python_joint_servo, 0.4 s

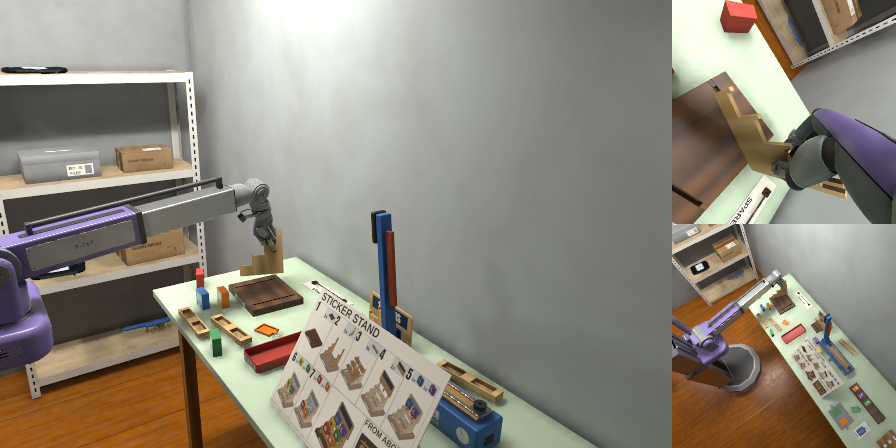R joints -7 94 275 10 -75 -90, 857 111 148, 33 -42 -85, 7 90 -42, 0, tips 15 40 122, 20 58 122, 3 54 123, -13 50 119, -28 53 107. Torso joints 616. Base. Camera 66 -1378 797, 55 77 -31, 82 -58 1
arm.servo_j([-0.125, 1.644, 0.275, 0.178, -1.308, -1.579])
arm.gripper.move(0.000)
arm.move_thumb(0.015, 0.040, 0.122)
arm.move_index(0.020, 0.058, 0.122)
arm.move_middle(0.003, 0.054, 0.123)
arm.move_ring(-0.013, 0.050, 0.119)
arm.move_little(-0.028, 0.053, 0.107)
torso.move(0.616)
base.move(0.000, 0.000, 0.000)

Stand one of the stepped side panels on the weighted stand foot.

arm.servo_j([-0.183, 1.609, 0.291, 0.200, -1.331, -1.666])
arm.move_thumb(0.015, 0.059, 0.114)
arm.move_index(0.020, 0.049, 0.119)
arm.move_middle(0.004, 0.046, 0.119)
arm.move_ring(-0.012, 0.049, 0.119)
